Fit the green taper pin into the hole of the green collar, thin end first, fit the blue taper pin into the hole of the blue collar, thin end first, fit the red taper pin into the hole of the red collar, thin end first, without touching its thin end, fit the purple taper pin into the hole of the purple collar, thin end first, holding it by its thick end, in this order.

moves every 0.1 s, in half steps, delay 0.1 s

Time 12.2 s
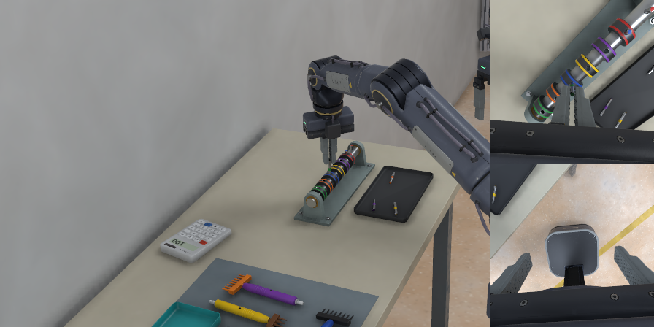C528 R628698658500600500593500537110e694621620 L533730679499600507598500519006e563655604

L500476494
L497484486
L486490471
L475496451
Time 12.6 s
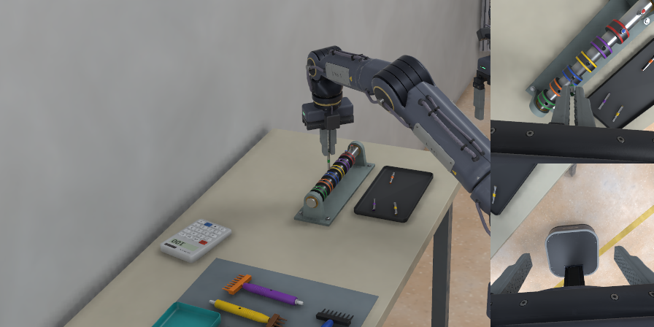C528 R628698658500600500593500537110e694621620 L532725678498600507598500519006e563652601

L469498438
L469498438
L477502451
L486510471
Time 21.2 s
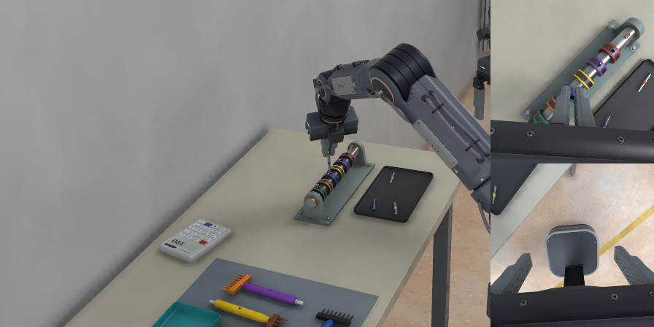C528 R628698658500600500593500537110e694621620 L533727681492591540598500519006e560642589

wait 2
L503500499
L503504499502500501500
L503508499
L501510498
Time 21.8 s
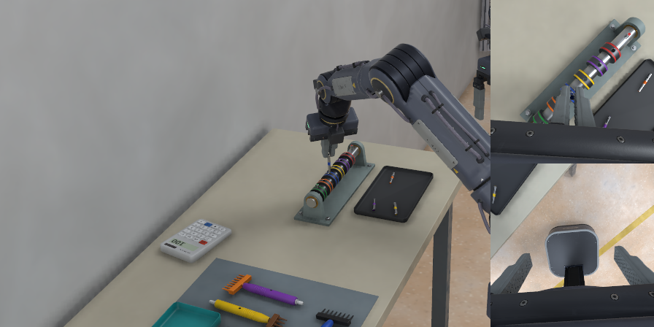C528 R628698658500600500593500537110e694621620 L533728681492591540598500519006e560643589

L501510498
L503512499
L503510497
L503510497499500502500
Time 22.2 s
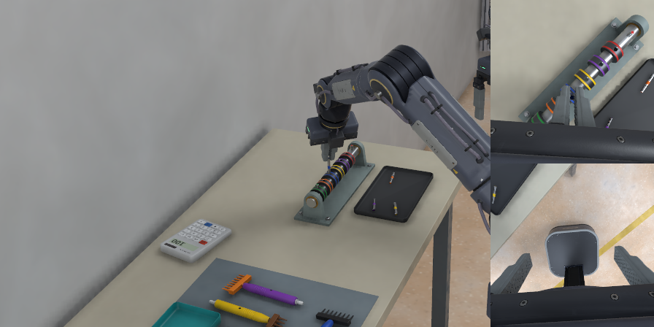C528 R628698658500600500593500537110e694621620 L533731681492591540598500519006e560644590

L501510498
L503510499
L503510499
L503510499
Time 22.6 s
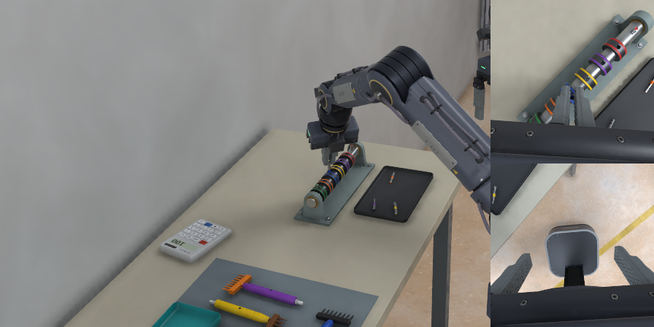C528 R628698658500600500593500537110e694621620 L533733681491591540598501519006e560644591

L501510498
L501508498
L503508499
L503510499
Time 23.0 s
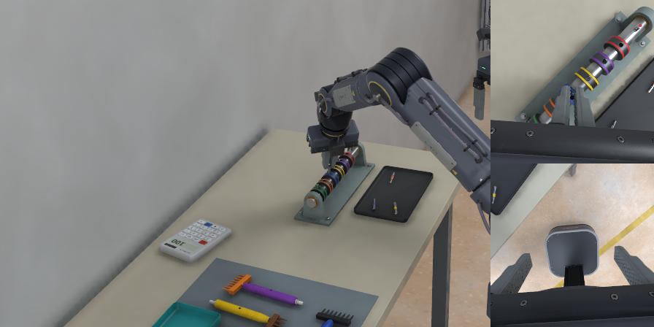C528 R628698658500600500593500537110e694621620 L533735681491591540598501519006e559645591

L503510499
L503510499
L503510499
L503508499
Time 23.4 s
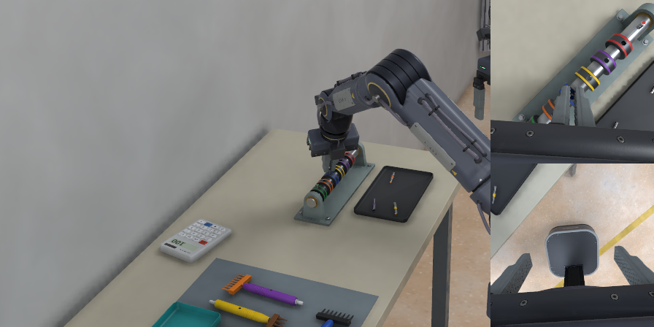C528 R628698658500600500593500537110e694621620 L533738681491591540598501519006e559646592

hold
hold
L503500499
L501498498500500500510
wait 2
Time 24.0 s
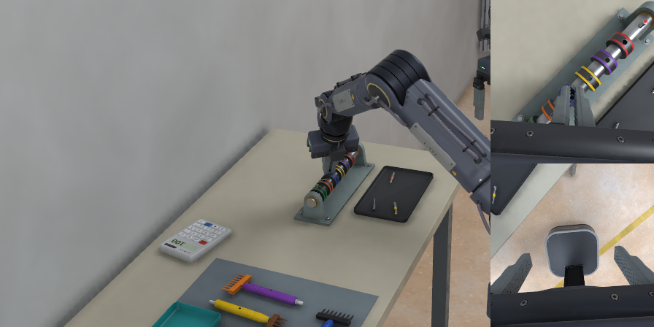C528 R628698658500600500593500537110e694621620 L533738681491591540598501519006e559646592

hold
L503498499
hold
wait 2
L503486499
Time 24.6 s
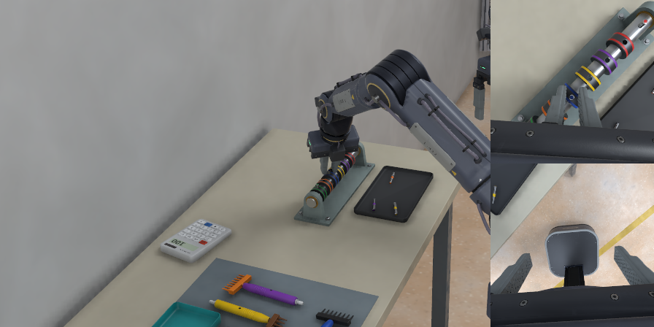C528 R628698658500600500593500537110e694621620 L533738681491591540598501520016e559646592

L505478504
L518476529502500501500
L532484554504500500500
L543492574504500500500
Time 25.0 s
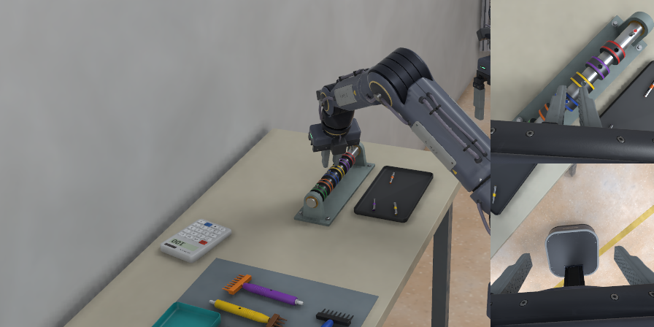C528 R628698658500600500593500537110e694621620 L536735687491591541598501519016e561647595

L547496584506500500500
L552498590506500500500
L550498588506500500500
L543504574506500502500
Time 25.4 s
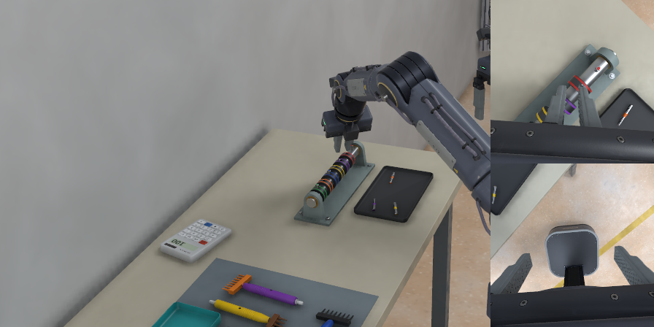C528 R628698658500600500593500537110e694621620 L546734705492589544598500520016e568655607

L533510557
L518516531
L509518510503500499500
L501514498
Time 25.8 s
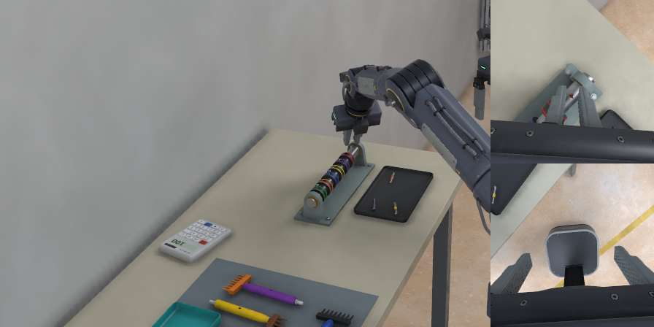C528 R628698658500600500593500537110e694621620 L550738713491588546598500520016e571661613

L501508498
hold
hold
hold
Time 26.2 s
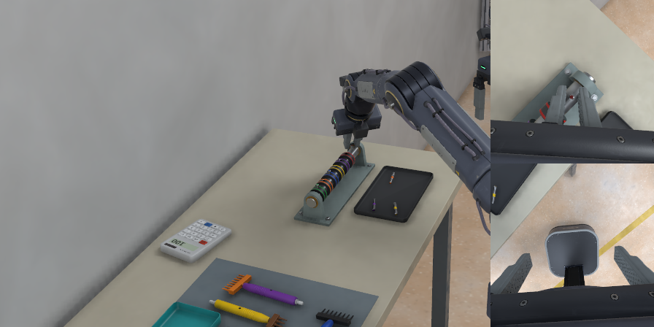C528 R628698658500600500593500537110e694621620 L550739713491588546598500520016e571661613

L502498496500500500484
hold
L501498498
hold
hold
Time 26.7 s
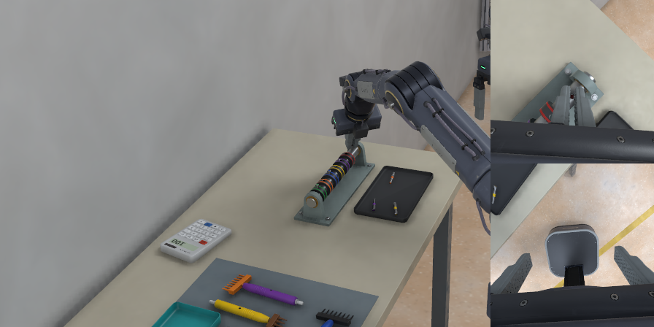C528 R628698658500600500593500537110e694621620 L550739713491588546598499520006e571661613

L501490498
L501482498
L501468498
L501460498
L501454498
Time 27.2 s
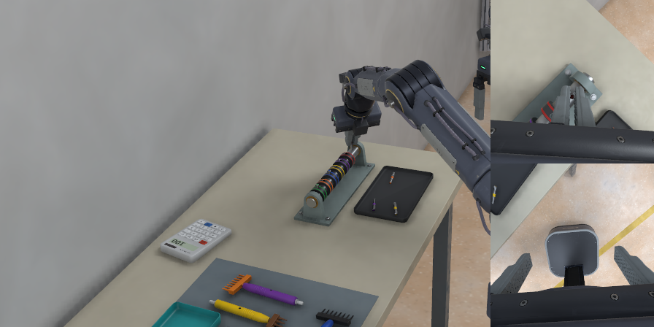C528 R628698658500600500593500537110e694621620 L550735713491588546598500520006e571659612

L503454499
L503458499
L502468496
L496480488
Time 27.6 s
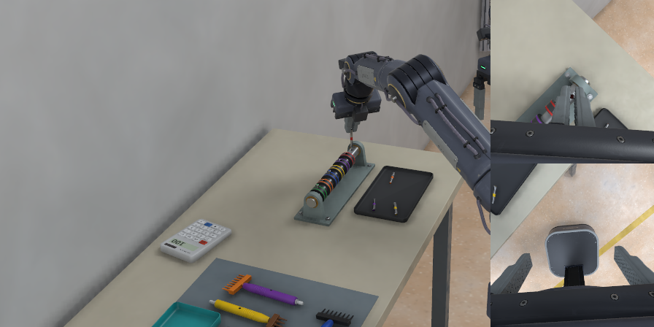C528 R628698658500600500593500537110e694621620 L550726713491588546598500520006e572656611

L491488479
L483494467
L480500459
L484506465
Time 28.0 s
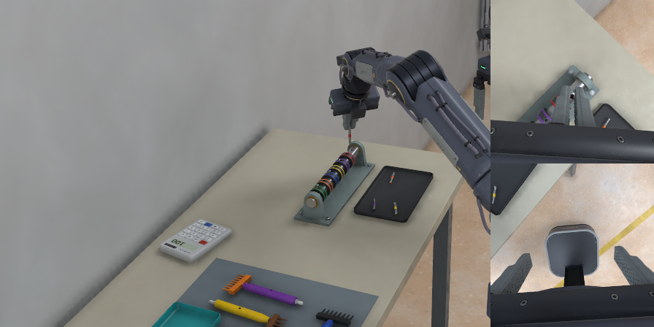C528 R628698658500600500593500537110e694621620 L548724708491588546598500519006e569652606

L491510479
L497510492
L500508496
hold
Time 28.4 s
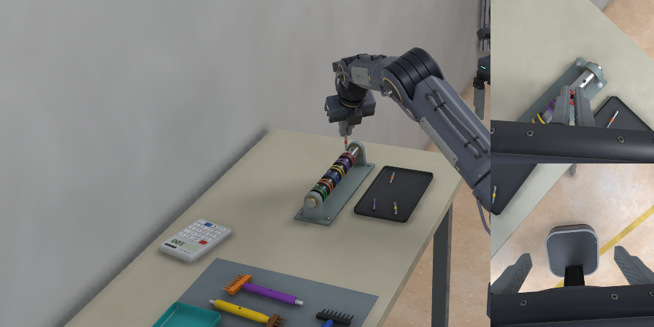C528 R628698658500600500593500537110e694621620 L545726705491588546598499520006e568651605

hold
hold
L501500498
L501504498501500503500
L501508498
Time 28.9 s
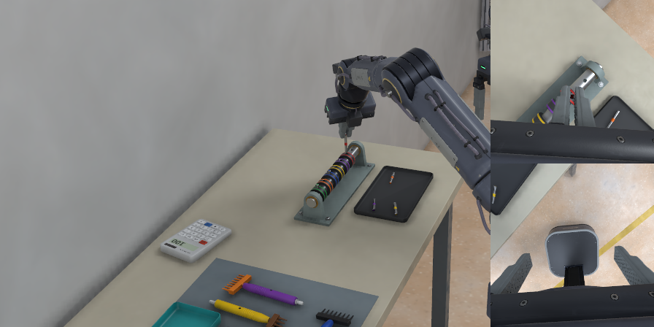C528 R628698658500600500593500537110e694621620 L545727705491588546598500520006e568651605

L503510499501500503500
L503510497
L502514496
L501510498
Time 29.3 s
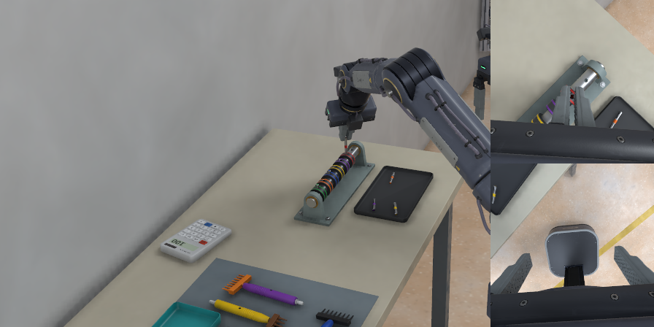C528 R628698658500600500593500537110e694621620 L546730705490588547598501520006e568651605

L501510498
L503510499
L503510499
L501510498
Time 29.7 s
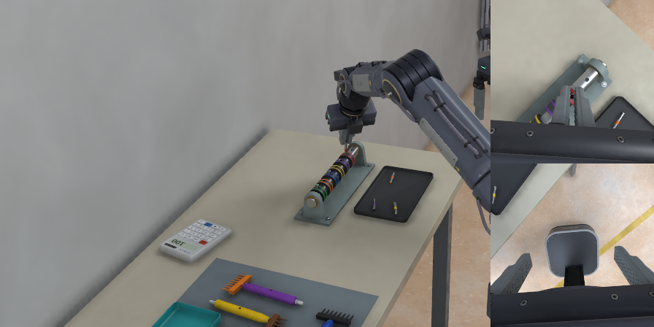C528 R628698658500600500593500537110e694621620 L546732705490588547598501520006e568652606

L501510498
L501510498
L501510498
L501510498
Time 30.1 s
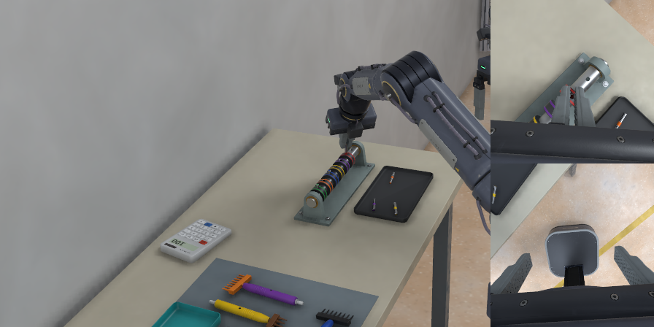C528 R628698658500600500593500537110e694621620 L546735705490588547598501520006e568653606

L501510498
L501510498
L501510498
L501510498
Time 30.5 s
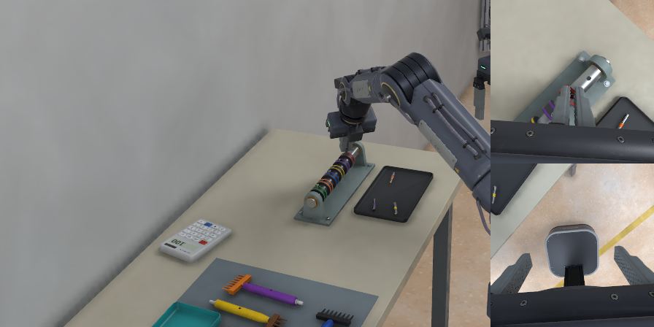C528 R628698658500600500593500537110e694621620 L546737705490588547598501520006e568654607

L501508498
hold
hold
L501500498
L501498498500500500510
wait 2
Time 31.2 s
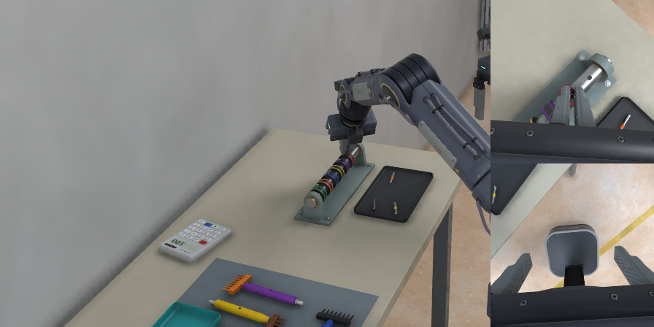C528 R628698658500600500593500537110e694621620 L546738705490588547598501519006e568654607

hold
hold
hold
L503496499
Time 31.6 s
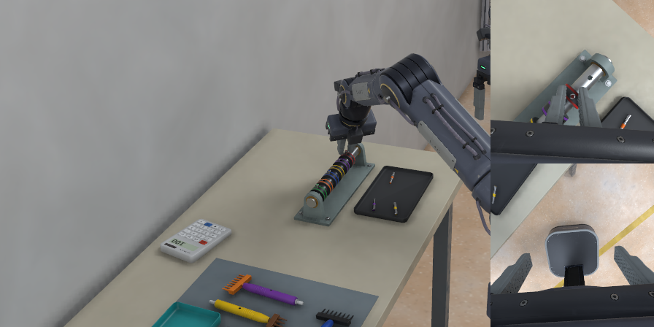C528 R628698658500600500593500537110e694621620 L545738705490588547598501520016e567654607

hold
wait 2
L502488496
L505480489498502499514
L513490462488508497500
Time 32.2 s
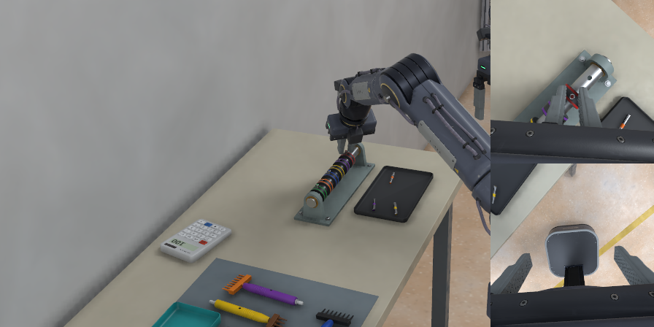C528 R628698658500600500593500537110e694621620 L545737704490588547598501519016e568653606

L520510430480516496500
L526526405472522495500
L527534392467526497500
L527540386464528498500
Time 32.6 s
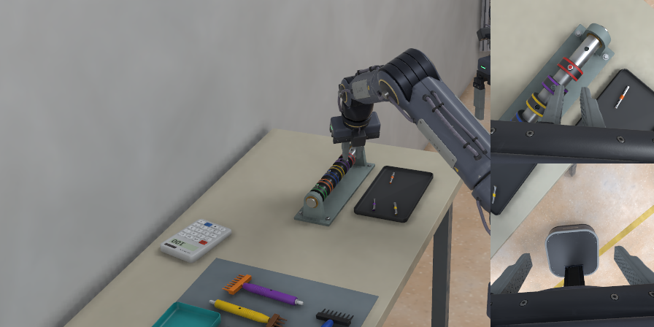C528 R628698658500600500593500537110e694621620 L550740689497594533600500507030e565648600

L529540388463528500500
L525534398467524502500
L522530410471522503500
L514520434480516502500
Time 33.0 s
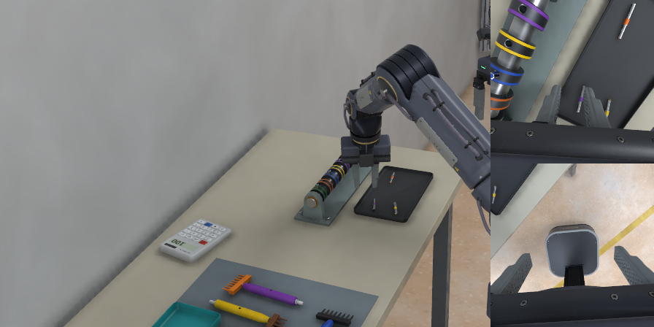C528 R628698658500600500593500537110e694621620 L555747668501599510599500489030e565645597

L509514456484510502500
L506508474491506501500
L505504487496504500500
L503500493
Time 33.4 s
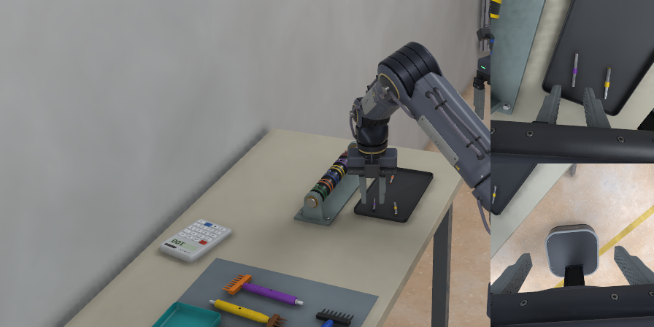C528 R628698658500600500593500537110e694621620 L556750660500600501598500481030e565645596

hold
hold
hold
L500508500500500500487
L500518500500500500486
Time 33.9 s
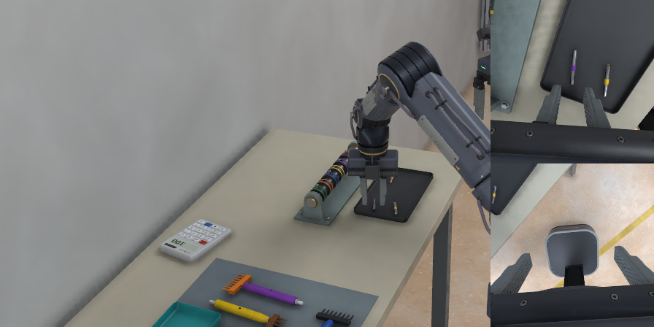C528 R628698658500600500593500537110e694621620 L556751659500600500598500481030e565645597

L501524498
L503522499
L503516499
L501508498
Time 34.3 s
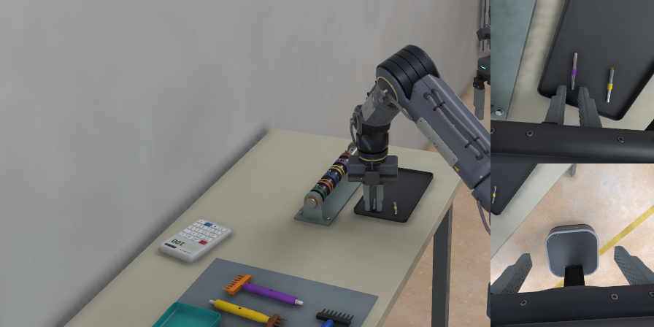C528 R628698658500600500593500537110e694621620 L556755659500600500598500481016e565647599

L501504498
hold
hold
L501496498500500500484
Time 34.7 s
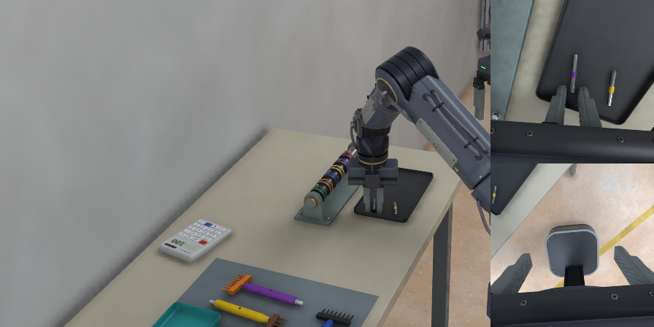C528 R628698658500600500593500537110e694621620 L556757659500600500598500481016e564648599

hold
hold
hold
hold
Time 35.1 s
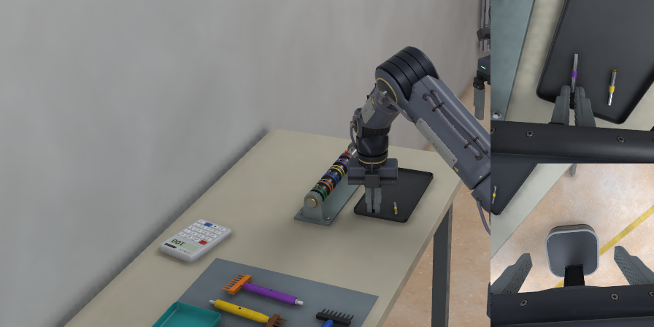C528 R628698658500600500593500537110e694621620 L556756659500600500598500481005e564648599

hold
Le490508498
Le481512494
Le478512491
L503496499
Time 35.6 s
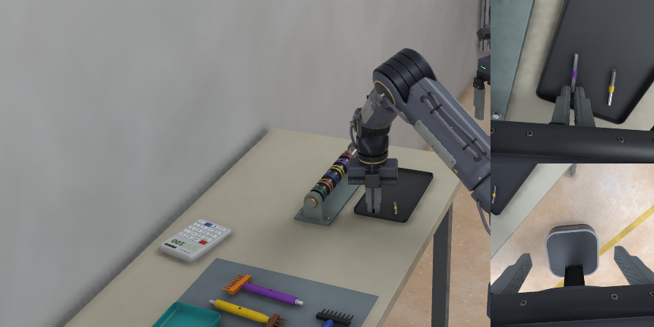C528 R628698658500600500593500537110e694621620 L556756659500600500598500481005e561649597

L503486499
L502470501497504503500
L498454506487516505500
L495446513475530509500
